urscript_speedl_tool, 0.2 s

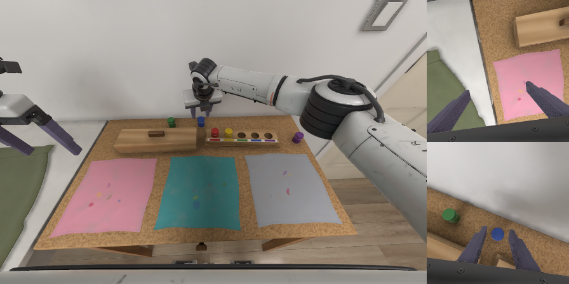R -56 426 514, -13 89 43, 96 1 28, 50. L -459 341 256, 0 100 0, 100 0 0, 128. Base. Head 0 50. Camera 1295, 0 77 64, 100 0 0

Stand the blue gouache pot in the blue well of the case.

speedl(in_tool([-0.004, 0.002, 0.005, 0.00, 0.00, 0.00]), a=5) # right
rq_move(155) # right
speedl(in_tool([0.000, 0.000, 0.000, 0.00, 0.00, 0.00]), a=5) # left
rq_move(0) # left
set_base([0.000, 0.000, 0.00])
set_head([0.00, 0.00])
